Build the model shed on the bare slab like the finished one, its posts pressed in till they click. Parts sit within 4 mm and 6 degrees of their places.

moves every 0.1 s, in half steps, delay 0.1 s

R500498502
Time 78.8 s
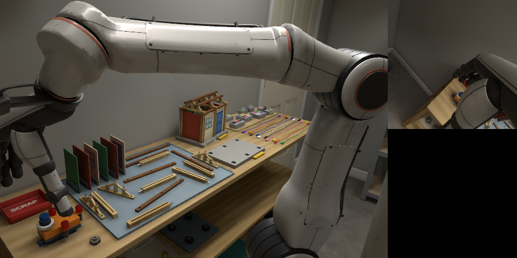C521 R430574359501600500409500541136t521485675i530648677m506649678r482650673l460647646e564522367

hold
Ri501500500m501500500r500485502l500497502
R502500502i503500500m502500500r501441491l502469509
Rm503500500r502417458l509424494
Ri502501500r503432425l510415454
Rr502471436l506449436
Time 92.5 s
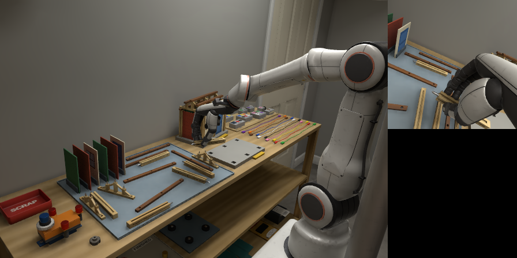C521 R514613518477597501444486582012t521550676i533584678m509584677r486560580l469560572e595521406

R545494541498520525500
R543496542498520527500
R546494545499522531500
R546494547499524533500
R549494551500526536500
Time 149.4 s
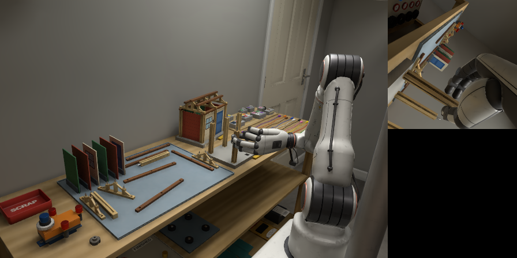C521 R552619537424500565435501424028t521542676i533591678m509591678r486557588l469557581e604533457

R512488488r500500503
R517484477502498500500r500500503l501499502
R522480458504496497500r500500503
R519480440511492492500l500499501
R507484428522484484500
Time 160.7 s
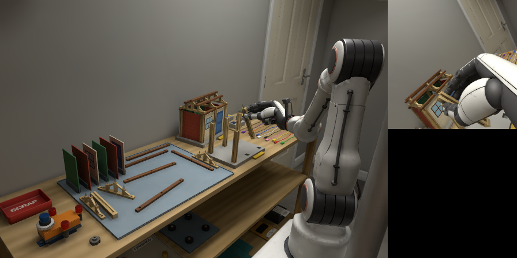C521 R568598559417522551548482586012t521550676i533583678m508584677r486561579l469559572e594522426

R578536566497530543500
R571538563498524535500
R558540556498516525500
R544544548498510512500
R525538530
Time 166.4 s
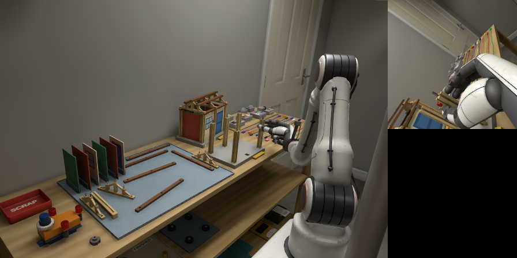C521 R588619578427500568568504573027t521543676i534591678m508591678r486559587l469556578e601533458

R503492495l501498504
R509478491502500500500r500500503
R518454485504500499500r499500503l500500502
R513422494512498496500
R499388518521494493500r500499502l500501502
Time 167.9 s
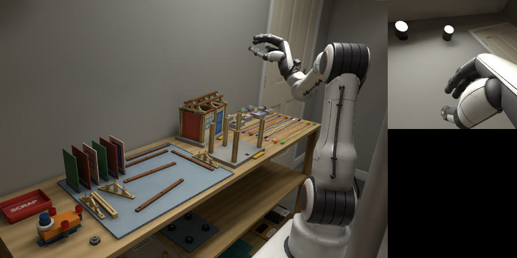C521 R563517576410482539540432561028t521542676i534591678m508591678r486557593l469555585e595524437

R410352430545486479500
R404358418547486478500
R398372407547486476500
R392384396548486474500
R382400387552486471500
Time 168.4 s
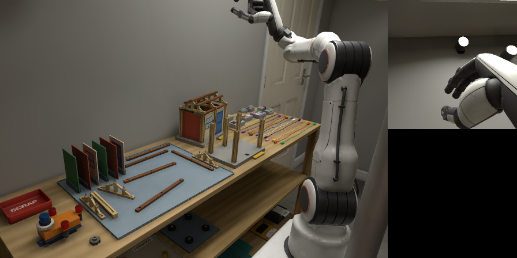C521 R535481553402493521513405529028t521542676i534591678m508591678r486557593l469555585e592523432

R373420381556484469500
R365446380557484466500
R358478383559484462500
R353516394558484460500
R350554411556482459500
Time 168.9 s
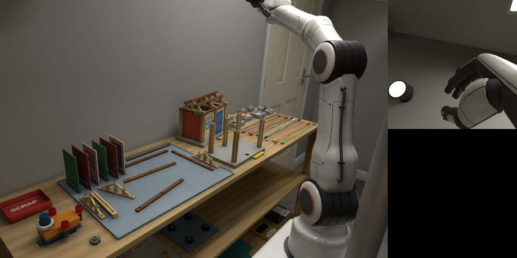C521 R497472523403521511477406476028t521542676i534591678m508591678r486557593l469555585e587523433

R355588432550482459500
R367614453542480461500
R377632463534480460500
R386648470528480461500
R398654472522478462500
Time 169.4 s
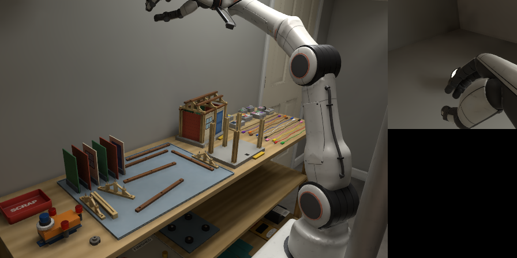C521 R461505510416553510453436439028t521542676i534591678m508591678r486557593l469555585e575527443

R406660473518478463500
R414668471516478463500
R424670466512480462500
R433676462510480460500
R445676458508478460500
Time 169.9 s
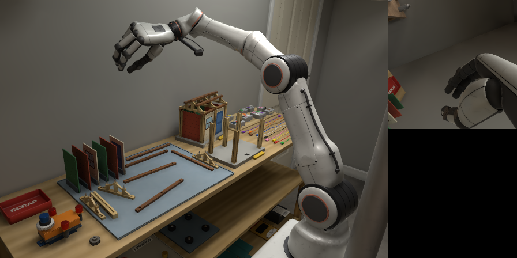C521 R438557501441580504449466421028t521542676i534591678m508591678r486557593l469555585e559536451

R456672456506480463500
R464674453506480461500
R475676447505480459500
R485674446503482459500
R497668444503482459500
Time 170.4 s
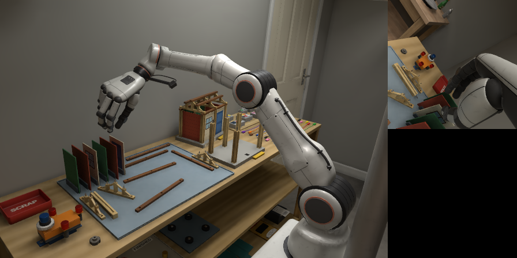C521 R432606487475597500455488411028t521542676i534591678m508591678r486557593l469555585e541549454

R506656446504484461500
R510634452502486465500
R512600464502490473500
R512568476501494484500
R508536489499498492500
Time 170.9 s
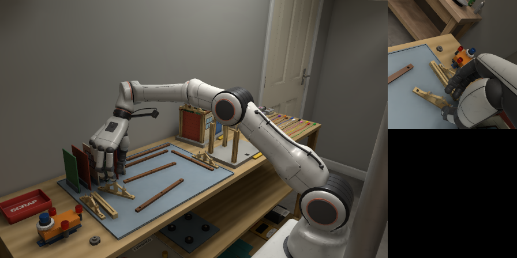C521 R435636477500600500463500407028t521542676i534591678m508591678r486557593l469555585e529560453

R506514499
R502502502
hold
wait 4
R506496501
hold
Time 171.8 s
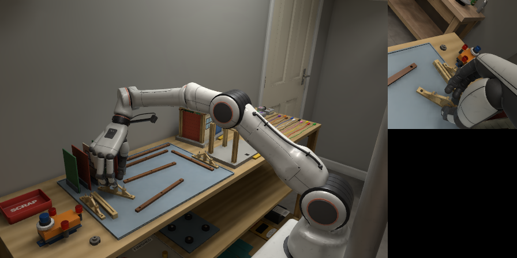C521 R435637477500600500463500407028t521542676i534591678m508591678r486557593l469555585e529561453

hold
hold
R502520502500500502500
R504540501
R504540499
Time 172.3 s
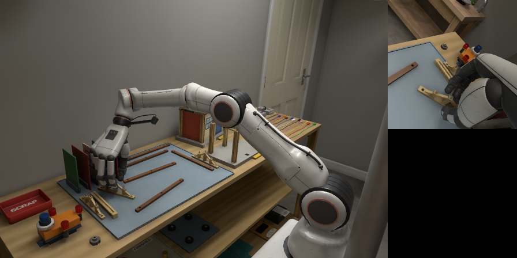C521 R436641477500600500463500407028t521542676i534591678m508591678r486557593l469555585e529561454

R502526500
R502516500
R502510502
R505504505
R508500513
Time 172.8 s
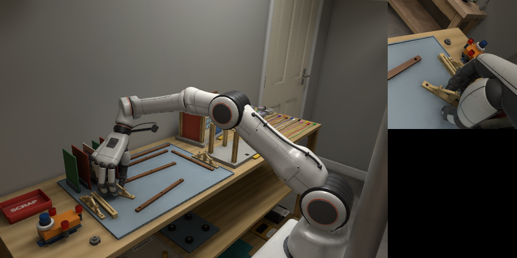C521 R436646478499600500463500407028t521542676i534591678m508591678r486557593l469555585e528562454

R511498520
R512498524
R510498523
R509498517
R506496509
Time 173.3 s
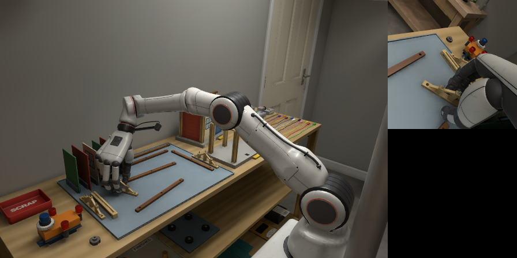C521 R438646483499600500463499407028t521542676i534591678m508591678r486557593l469555585e529564457

hold
hold
hold
R504496499
R502492498
R501478496
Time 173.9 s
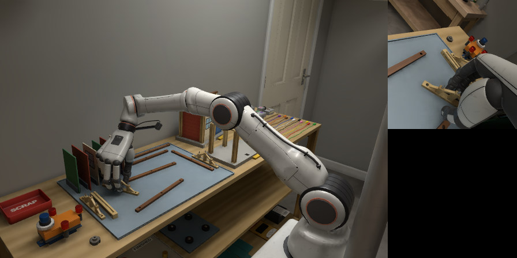C521 R438645483499600500463499407028t521542676i534591678m508591678r486557593l469555585e529563457

R499464496
R497444496505500503500
R495426497507500507500
R495400495510498511500
R495386495510498513500
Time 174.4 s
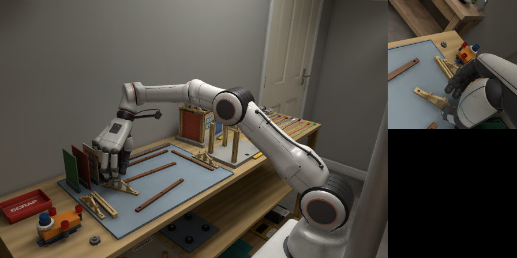C521 R436625483493600506464503407028t521542676i534591678m508591678r486557593l469555585e532557453

R499374492512498514500
R502368489514498514500
R508364487515500516500
R512362484517500516500
R518372485519500515500
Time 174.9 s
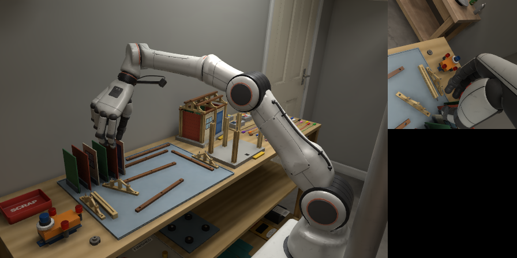C521 R436593480481596518463510407028t521542676i534591678m508591678r486557593l469555585e541543445

R518378487519502515500
R521394493518504513500
R520416501520506511500
R518464513517512505500
R515514528514518498500
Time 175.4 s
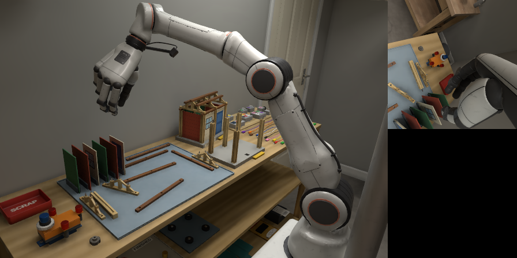C521 R440568481473589537457523413028t521542676i534591678m508591678r486557593l469555585e551534437

R509562533505522491500
R511588529496524486500
R518610525487526482500
R525618518481528481500
R532614509478530479500
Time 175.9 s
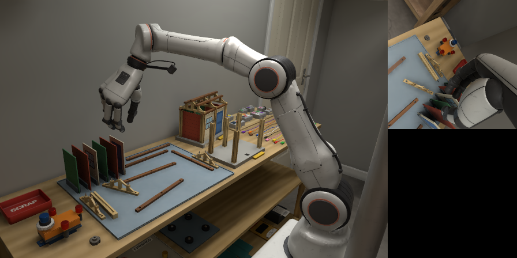C521 R445594488495594534441525423028t521542676i534591678m508591678r486557593l469555585e551535439

R538604498476530480500
R539586492477528481500
R537570492479526483500
R529548491484520488500
R519528493489514492500
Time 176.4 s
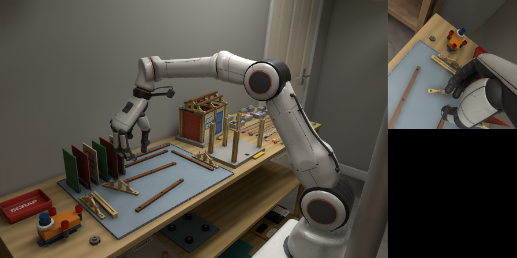C521 R455617485517598513427521436028t521542676i534591678m508591678r486557593l469555585e549537442

R511510494493508497500
R508506497496504499500
hold
hold
hold
hold
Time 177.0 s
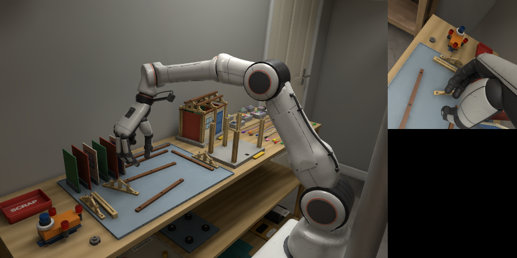C521 R456619484519598509424520438028t521542676i534591678m508591678r486557593l469555585e549537443

R502494500
R502484500e498486500
R504468499e498470500
R504456499e500460500
R502446500e500460500
R502450500e498460500
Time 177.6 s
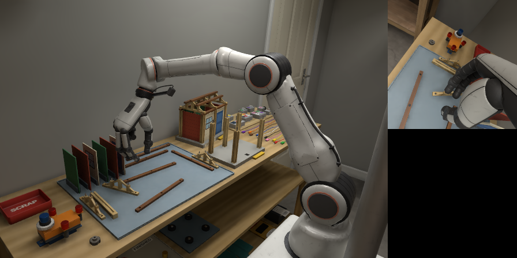C521 R456611484519598509425520438028t521542676i534591678m508591678r486557593l469555585e550529443

R502454500e498460500
R504458499e498460500
R502460500e498460500
R502460500e498460500
R504462499e498462500
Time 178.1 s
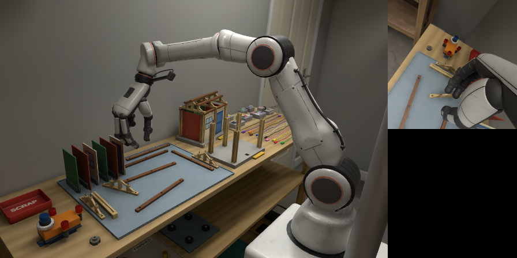C521 R456599484519598509425520438028t521542676i534591678m508591678r486557593l469555585e550518443

R504460501e500462500
R504462501e498462500
R502472500e496462501
R502488500
hold
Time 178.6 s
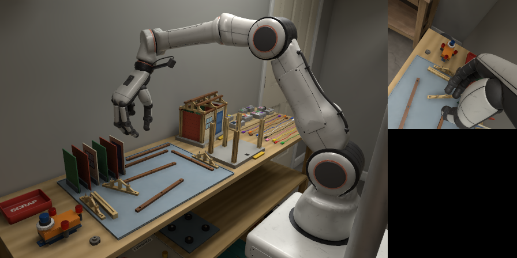C521 R456590484519598509425521438028t521542676i534591678m508591678r486557593l469555585e549509443

hold
hold
hold
hold
B506506500
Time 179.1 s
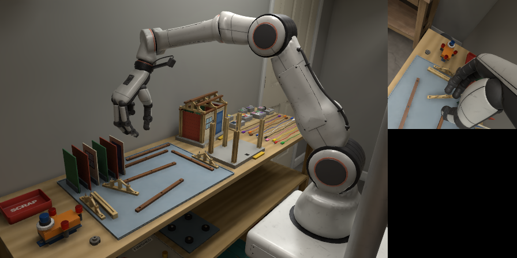C521 R456591484519598509425520438028t521542676i534591678m508591678r486557593l469555585e549509443

B516517500
B526529500
B533537499
B537540499
B535538500
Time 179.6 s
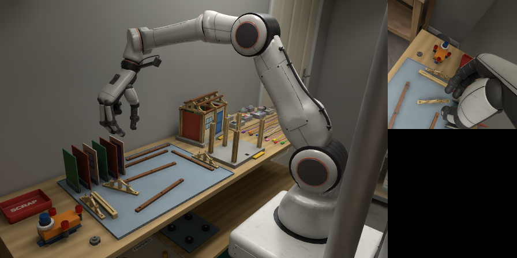C521 R439591483519598509424520438028t521542676i534591678m508591678r486557593l469555585e529509441

R504496499 B530532500
B521523500
B511512500
hold
hold
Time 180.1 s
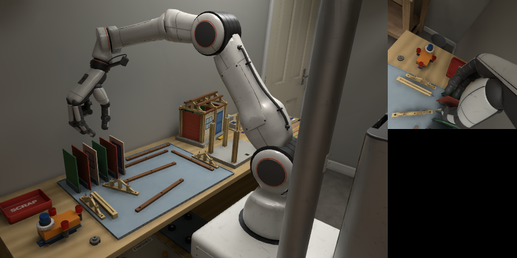C521 R421591481520598509425521438028t521542676i534591678m508591678r486557593l469555585e515509440

hold
hold
hold
hold
hold
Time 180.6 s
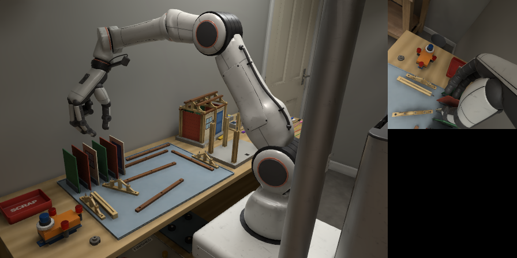C521 R422591481519598509424521438028t521542676i534591678m508591678r486557593l469555585e515509440

R504496499i500499500
R502492500
R502486500500504500500
R502480498500510500500
R503474493502520502500
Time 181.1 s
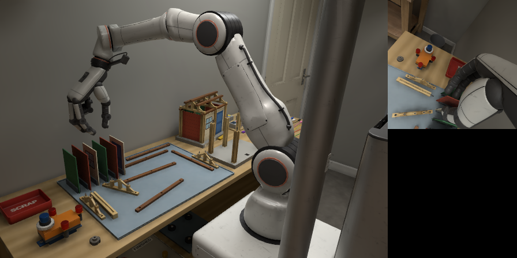C521 R421587481520598508421521442028t521542676i534590678m508591678r486557593l469555585e515508440

R502474489504528501500
R499484482505538503500
R498496476505544503500
R498510476505548503500
R499518480505550503500
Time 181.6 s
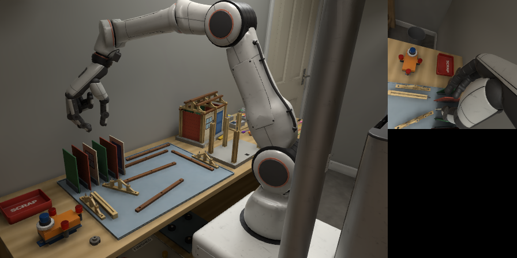C521 R420587476521598503405521478028t521542676i534590678m508591678r486557593l469555585e523502432

R502522486507550505500
R502522488507548505500
R502522489507546503500
R501520492507542503500
R501518494505542503500
